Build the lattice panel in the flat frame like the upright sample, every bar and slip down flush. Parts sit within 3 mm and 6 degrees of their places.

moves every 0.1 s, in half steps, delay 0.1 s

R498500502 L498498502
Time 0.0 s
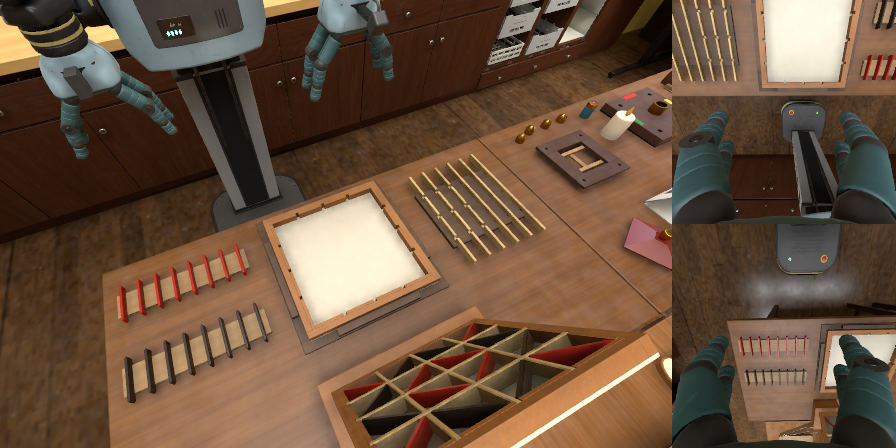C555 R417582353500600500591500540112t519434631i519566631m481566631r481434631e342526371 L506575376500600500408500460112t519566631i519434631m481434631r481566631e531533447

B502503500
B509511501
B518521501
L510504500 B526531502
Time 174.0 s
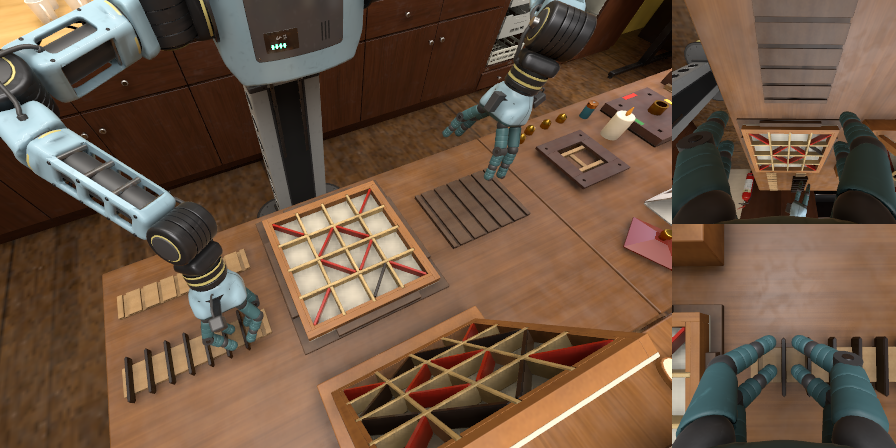C555 R457642291516592465409500458015t519484631i519516631m481516631r481484631e388564350 L569612371473595488541500409112t519566631i519434631m481434631r481566631e599556453

hold
hold
R500498502
hold
hold
R500498502
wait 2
R500512502
R500524502
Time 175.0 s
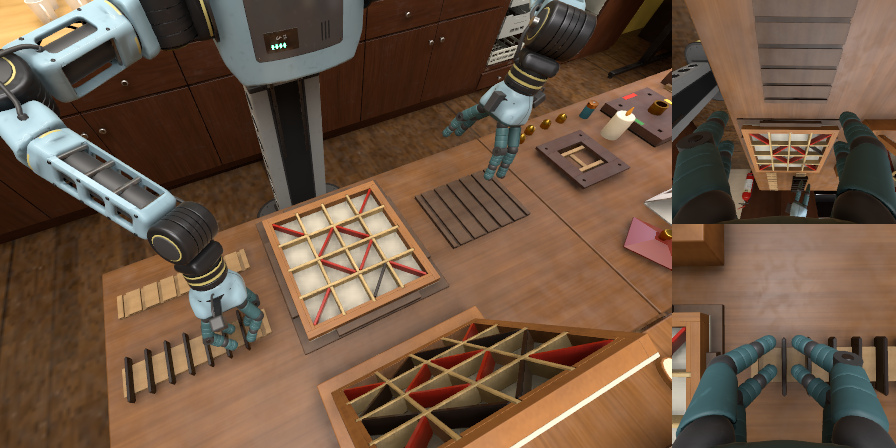C555 R457642291516592465409500458015t519484631i519516631m481516631r481484631e388563349 L569612371473595488541500409112t519566631i519434631m481434631r481566631e599556453

R499530504
R498524502
R498516502
hold
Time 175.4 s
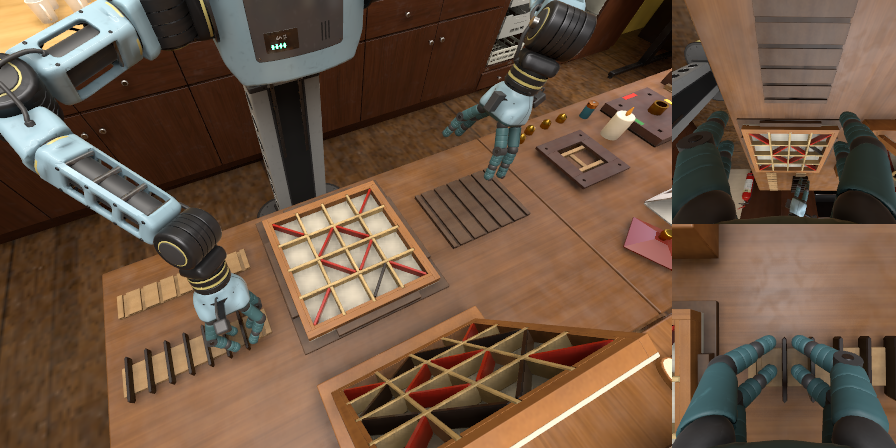C555 R457646291516592465409500458015t519484631i519516631m481516631r481484631e389565349 L569612371473595488541500409112t519566631i519434631m481434631r481566631e599556453

hold
hold
Rt500505500i500495500m500495500r500505500
hold
Rt500505500m500495500r500505500
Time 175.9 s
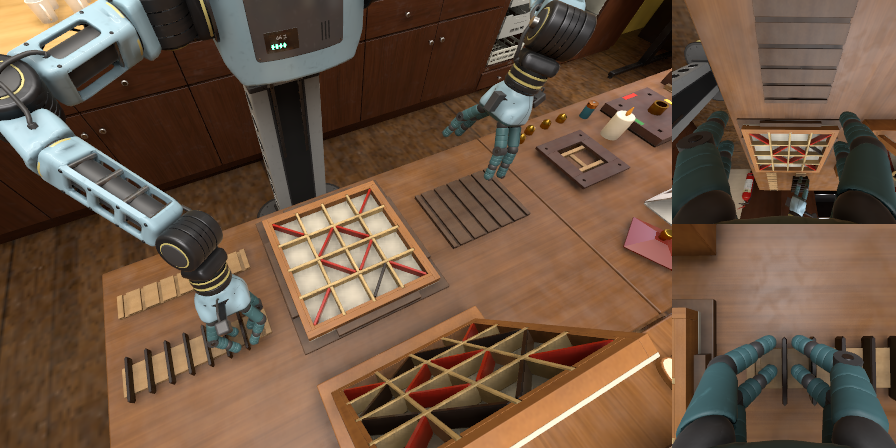C555 R457647291516592465409500458014t519485631i519515631m481515631r481485631e389565349 L569612371473595488541500409112t519566631i519434631m481434631r481566631e599556454

Rt500506500i500495500m500495500r500505500
Rt500505500i500495500m500495500r500505500
Rt500506500i500495500m500495500r500505500
R498490502i500495500m500500499r500501500
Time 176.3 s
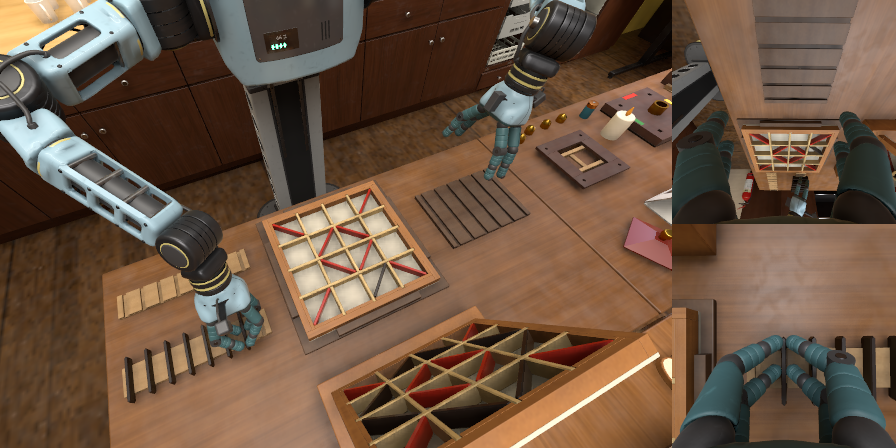C555 R457647291516592465409500458000t519492631i519509631m481510631r481490632e389565349 L569612371473595488541500409112t519566631i519434631m481434631r481566631e599556453

R498474502t500504498i500495498m500493497r500507497
R507454503498496498500t500505497i500492496m500490495r500511495
R517438507498492498500t500502498i500496497m500494498r500506497
R541440518498482498500
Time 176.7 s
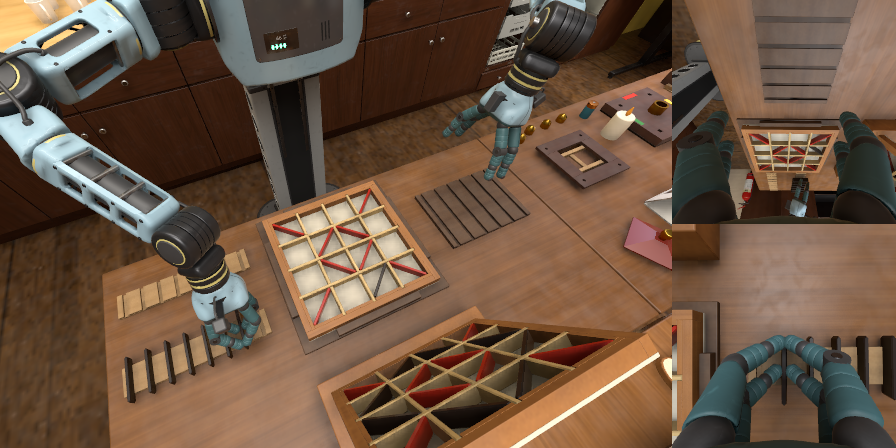C555 R457644291516592465409500458000t519495631i519507631m481509631r481491631e388564349 L569612371473595488541500409112t519566631i519434631m481434631r481566631e599556453

R571454525498470498500
R592474534498462498500
R605488538498456498500e554492473
R608494540497454496500
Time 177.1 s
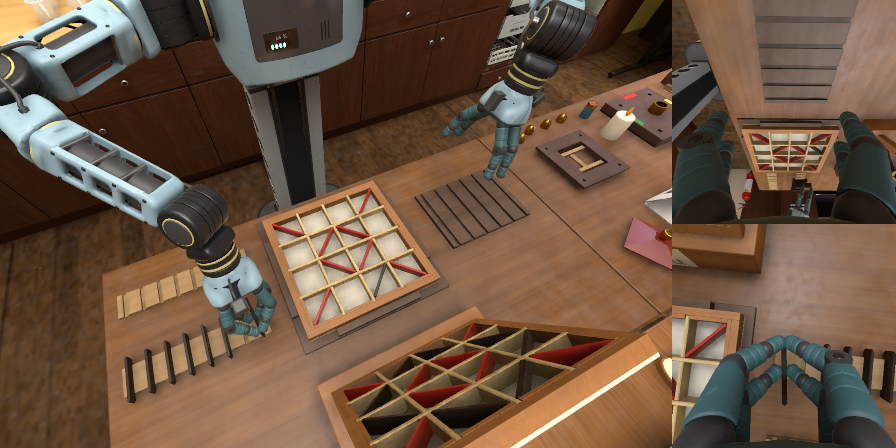C555 R465636294521591466415500448000t519494631i519507630m481509631r481491631e390562348 L569612371473595488541500409112t519566631i519434631m481434631r481566631e599556453

R608498540495454497500
R608498540497454494500
R608500540497454494500
R608500540497454494500
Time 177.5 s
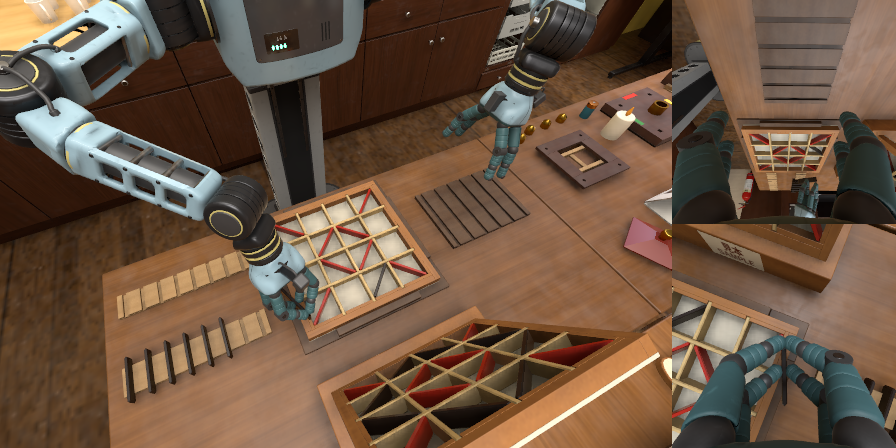C555 R484635300530591471431499427000t519494631i519507630m481509631r481491631e400562344 L569612371473595488541500409112t519566631i519434631m481434631r481566631e599556454

R608502540497454494500
R597506535497458494500e569512487
R573514529499468496500i500497499e561512490
R546518519499480496500
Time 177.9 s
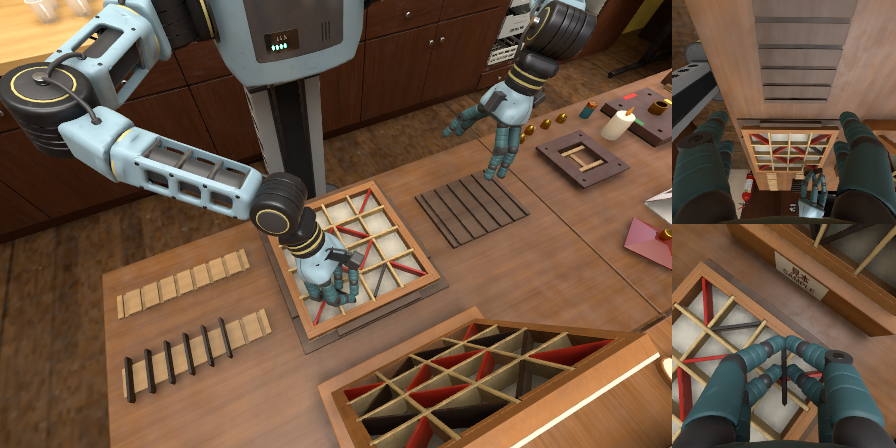C555 R505635308541589480457500410000t519494631i519507630m481509631r481491631e412564340 L569612371473595488542500409112t519566631i519434631m481434631r481566631e599556454

R520512511500490498500
hold
R498500502
hold
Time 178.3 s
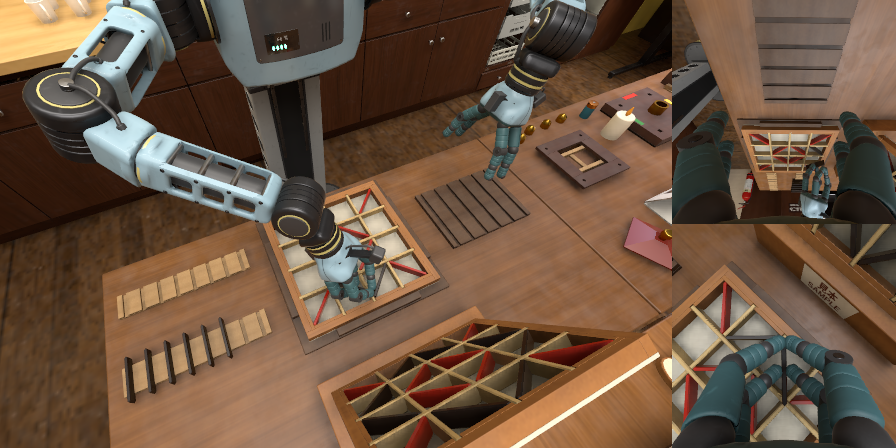C555 R511638310543589484465500406000t519494631i519508631m481509631r481491631e417565340 L569612371473595488541500409112t519566631i519434631m481434631r481566631e599557454

hold
hold
hold
R496498501
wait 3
